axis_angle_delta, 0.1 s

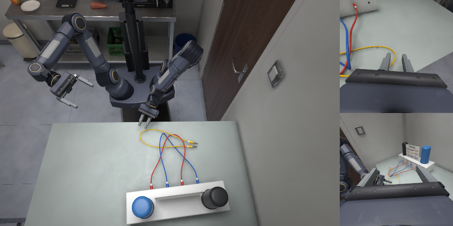R 343 -265 389, 57 80 -18, 80 -59 -8, 110. L 386 -29 63, 64 -51 -57, -62 -78 0, 31. Base. Camera 881 0 1130, -45 12 -88, 19 98 4

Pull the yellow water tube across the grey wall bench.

right position: 0.1 0.0 0.0
left position: 1.7 -1.1 -2.6; rotation: 0.01 0.49 -0.87 0.3
base: 0.0 0.0 0.0
